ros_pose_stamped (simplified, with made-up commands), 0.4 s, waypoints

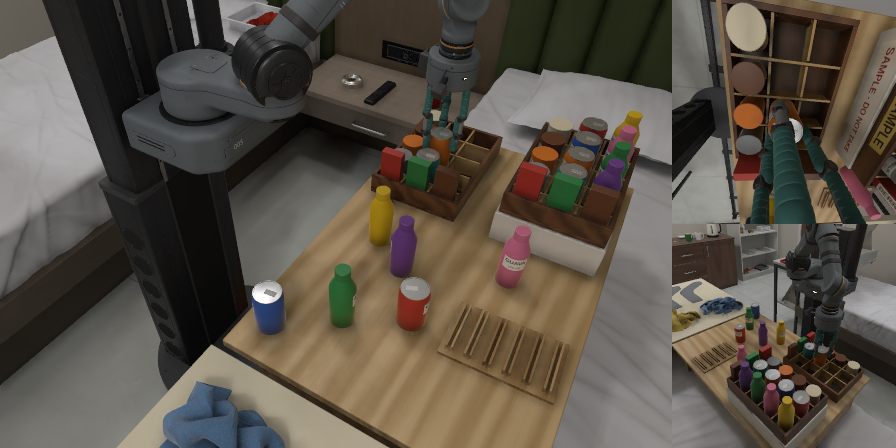R 403 349 901, 0 -1 -100, 66 75 -1, 51. Base. Camera 719 -603 1562, -38 62 -69, 85 53 0
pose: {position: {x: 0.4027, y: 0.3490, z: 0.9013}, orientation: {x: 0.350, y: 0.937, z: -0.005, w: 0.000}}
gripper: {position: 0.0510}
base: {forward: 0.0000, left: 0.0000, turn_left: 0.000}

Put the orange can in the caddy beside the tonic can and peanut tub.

pose: {position: {x: 0.4028, y: 0.3493, z: 0.8812}, orientation: {x: 0.350, y: 0.937, z: -0.003, w: 0.000}}
gripper: {position: 0.0420}
base: {forward: 0.0000, left: -0.0001, turn_left: 0.000}
